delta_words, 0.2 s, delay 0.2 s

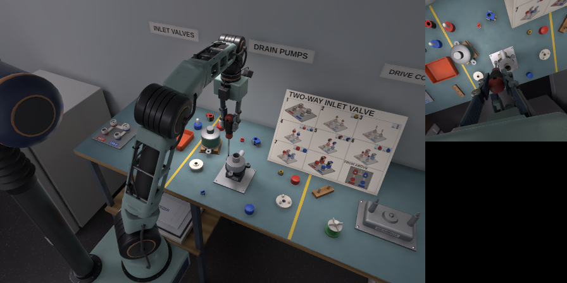R 47 628 779, 0 100 0, 84 -1 -54, 31. Base. Camera 868, -1 68 74, 100 2 0

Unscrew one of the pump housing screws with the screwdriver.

R up 7 away 1 cw 6 close 31 B500500500
